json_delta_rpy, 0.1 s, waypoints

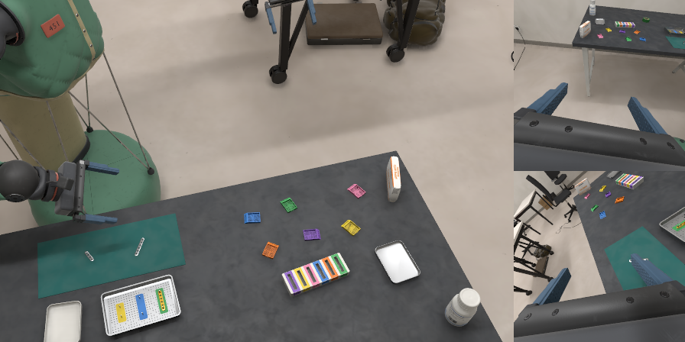R 572 -417 126, 65 52 -56, 45 -85 -28, 110. L 733 314 153, 54 -64 -54, -81 -58 -13, 110. Camera 1169 -923 1135, -25 56 -79, 91 41 0

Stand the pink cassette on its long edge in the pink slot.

{"right": {"position": {"x": 0.2, "y": -0.7, "z": 6.2}, "rotation": {"roll": 0.0, "pitch": -0.1, "yaw": 0.0}}, "left": {"position": {"x": 0.1, "y": -0.1, "z": 5.6}}}
